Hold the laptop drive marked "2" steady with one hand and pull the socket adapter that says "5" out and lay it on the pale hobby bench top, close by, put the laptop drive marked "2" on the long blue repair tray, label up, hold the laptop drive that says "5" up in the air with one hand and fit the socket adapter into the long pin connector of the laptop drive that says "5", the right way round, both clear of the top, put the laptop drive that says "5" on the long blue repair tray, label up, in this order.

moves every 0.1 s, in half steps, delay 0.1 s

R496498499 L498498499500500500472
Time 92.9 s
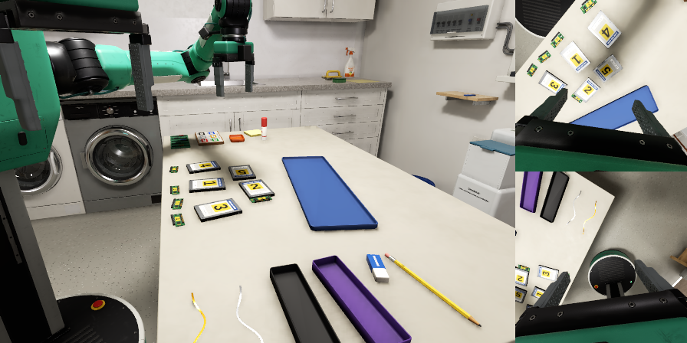C522 R458520331500600500441500420110e379476282 L485531462499600500560500580110e442516534

L500510494499504496500
R498498499 L505528488496510493500
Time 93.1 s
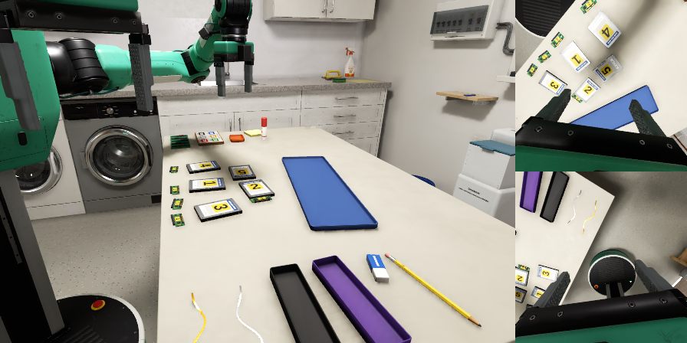C522 R458520331499600500441500420110e379476282 L486532461500600500561500580082e442516534

Re503500503 L509546481493518490500e489518505
L515560473490522488500e490528503
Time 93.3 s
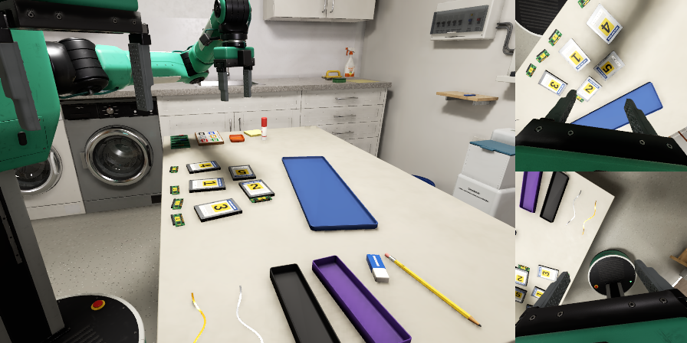C522 R458520331499600500441500420110e379476282 L487538459503600497566500575082e440518535

L518566470488524487500e484530509
L518570470485526486500e483532505
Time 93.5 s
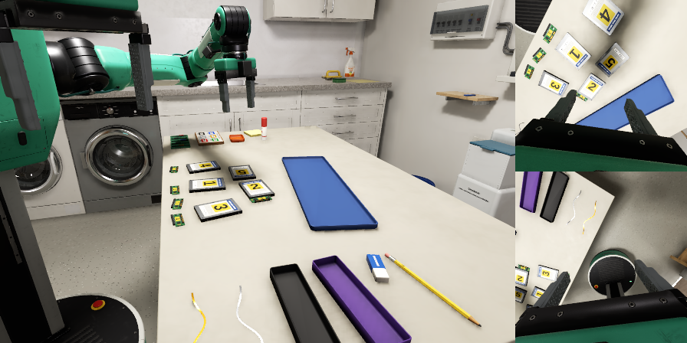C522 R458520331499600500441500420110e379476282 L489545456507599492572500569082e439521536

L516570470486526487500e481536508
L516568468486526487500e486540502
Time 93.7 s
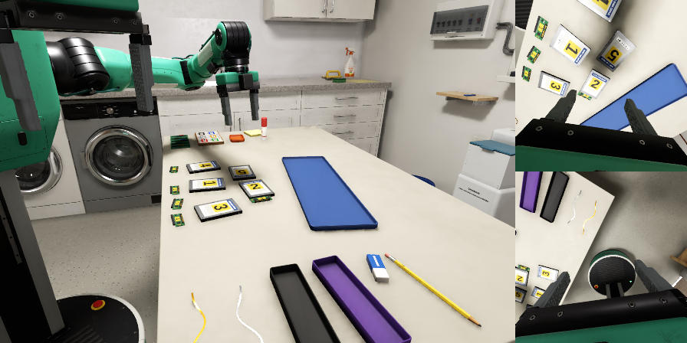C522 R458520331499600500441500420110e379476282 L491553453511598486579500562082e437525536

L518572468484526488500e484540503
L518570468484524488500e486528502
